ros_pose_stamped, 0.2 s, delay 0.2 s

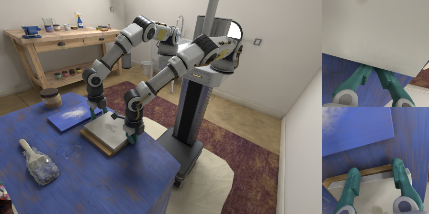R 588 -191 889, 0 0 -100, -100 0 0, 50. L 587 33 873, 5 0 -100, -100 0 -5, 0. Camera 892 350 1357, -69 -44 -57, -59 80 9
right_pose: {position: {x: 0.5881, y: -0.1910, z: 0.8885}, orientation: {x: 0.706, y: -0.709, z: 0.000, w: 0.000}}
right_gripper: {position: 0.0500}
left_pose: {position: {x: 0.5867, y: 0.0332, z: 0.8730}, orientation: {x: -0.706, y: 0.708, z: -0.018, w: 0.019}}
left_gripper: {position: 0.0000}

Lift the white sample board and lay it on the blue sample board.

right_pose: {position: {x: 0.5830, y: -0.1955, z: 0.9013}, orientation: {x: 0.705, y: -0.708, z: 0.020, w: -0.018}}
right_gripper: {position: 0.0300}
left_pose: {position: {x: 0.5848, y: 0.0554, z: 0.8893}, orientation: {x: -0.706, y: 0.708, z: -0.018, w: 0.019}}
left_gripper: {position: 0.0400}
